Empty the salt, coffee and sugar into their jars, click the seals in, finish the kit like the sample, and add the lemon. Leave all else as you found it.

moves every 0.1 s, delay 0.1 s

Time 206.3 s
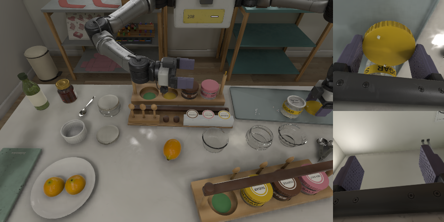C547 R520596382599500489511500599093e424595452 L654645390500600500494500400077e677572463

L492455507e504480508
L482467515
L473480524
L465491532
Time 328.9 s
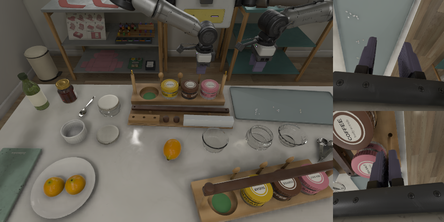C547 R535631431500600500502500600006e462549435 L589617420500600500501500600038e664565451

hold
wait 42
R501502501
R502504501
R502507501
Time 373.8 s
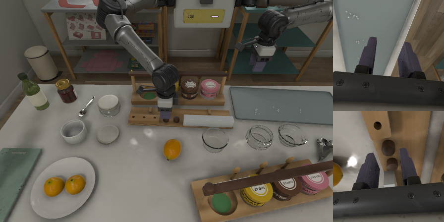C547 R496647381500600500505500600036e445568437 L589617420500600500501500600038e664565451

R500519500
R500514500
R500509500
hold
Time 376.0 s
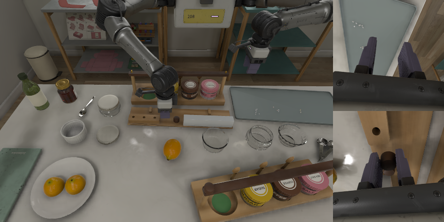C547 R494647383500600500495500600025e443568438 L580617415500600500501500600038e656565444

R471468530501453500500 L450505478e451499475
R470467532500451500500 L451510478
R470468532500449500500 L452515477499501500500
R469469532501449501500e466489535 L452518478
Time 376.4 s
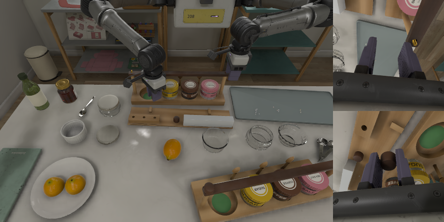C547 R482632395500600499435501576025e427560449 L559619405500600500502500600038e635565433

R469469532501449501500e468491537 L452520478
R469471532501449500500e469495539 L453521478
R470475532501451500500e472500538 L453523478500501501500
R473480530501454500500e475503536 L453522477
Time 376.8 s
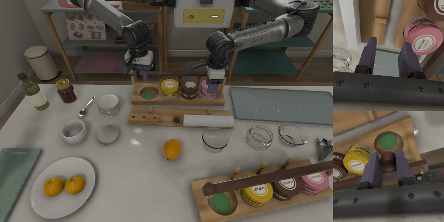C547 R469619408500600500400500509025e412557465 L538627396501600500503500600038e613571427

R479486522501464500500 L453522477499501500500
R486491514500477500500 L455521478
R493496506500489501500 L460519481
R498499502 L467516484
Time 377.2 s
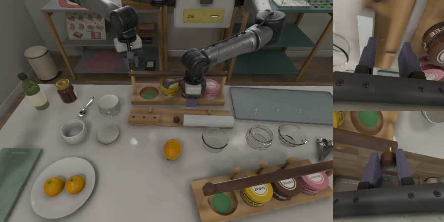C547 R460612418500600500410500457025e404559478 L518636386500600500505500600038e587580428

L476512488
L485507492
L493503495
hold
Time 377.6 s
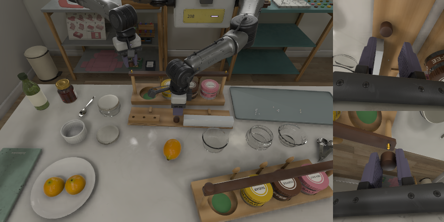C547 R459612419499600500411500454025e404559478 L507641381500600500505500600038e569585433

hold
hold
hold
hold
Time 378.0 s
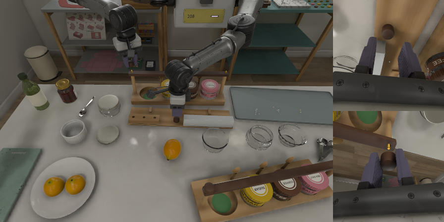C547 R459612419500600500411500455025e404559478 L506642380500600500505500600038e568585433

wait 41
L500505500
L500511499
L500518500
L499522500
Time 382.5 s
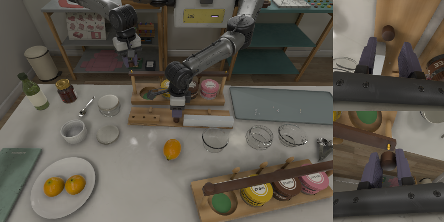C547 R459612419500600500411500455025e404559478 L506644380500600500505500600038e567586434

L499522499500501500500
L500519500
L500514500
L501509499
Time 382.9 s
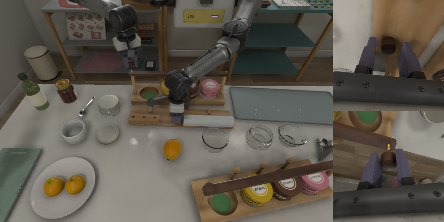C547 R459612419499600500411500455025e404559478 L506653380500600500506500600038e564592436

L500504500
hold
L500500500
L500500500500500500462
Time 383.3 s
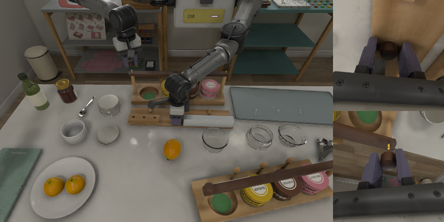C547 R459612419500600500411500455025e404559478 L506655380500600500505500600038e564593436

hold
hold
hold
hold
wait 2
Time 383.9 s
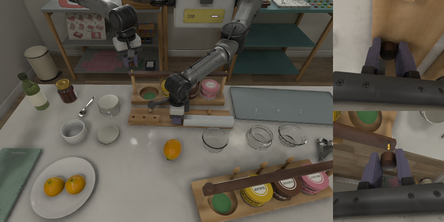C547 R459612419500600500411500455025e404559478 L506655380500600500505500600026e564593436

hold
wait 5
L500495500
L500489500
L500480499e505485495
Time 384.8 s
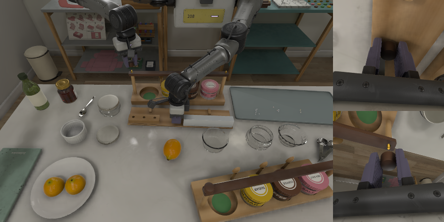C547 R459612419500600500411500455025e404559478 L506654380500600500505500600025e564593436

L501471499500499500500
R500500500 L504463502501494500500
L508461506501487500500
L516464510500476500500
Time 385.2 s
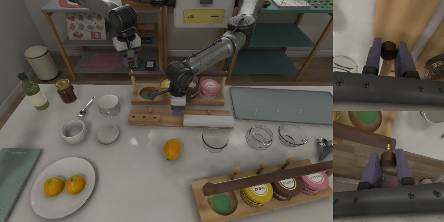C547 R459612419500600500411500455025e404559478 L507641381500600500499500600025e568585433

Re500500500 L522469515500466500500e543474487
L528474519501457500500e545475489
L531477521501451500500e546479492
L532479522501449500500e545482495
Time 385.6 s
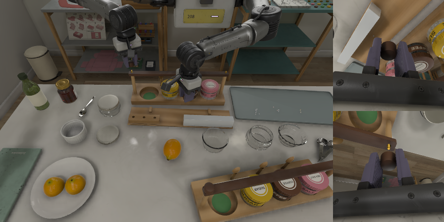C547 R459612419500600500411500455025e404559478 L517628388500600499447500585025e586574428

L532479522501448500500e542481498
L532479522501448500500e541480501
L532479522501449500500e538480503
L532481521501448500500e538479506
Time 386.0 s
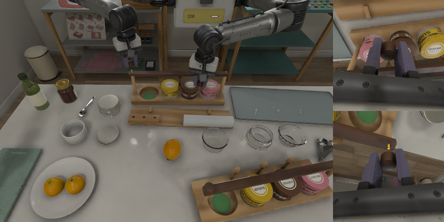C547 R459612419500600500411500455025e404559478 L531618397500600500403500525025e605566427

L532483521501448500500
L532485522500448500500
L532487522500449500500
L531491521501449500500e532483512
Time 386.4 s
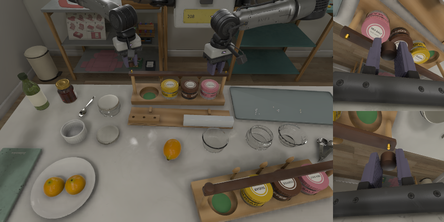C547 R459612419500600500411500455025e404559478 L545611407500600499413499450025e621558430

L530494520501451500500
L526500518501458500500
L520505514501467500500
L512508508501479500500
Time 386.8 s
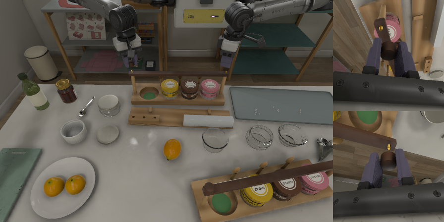C547 R459612419500600500411500455025e404559478 L557609415499600500463500407025e634552436

L506509504500489500500
hold
L500502501500499500500
L500500500
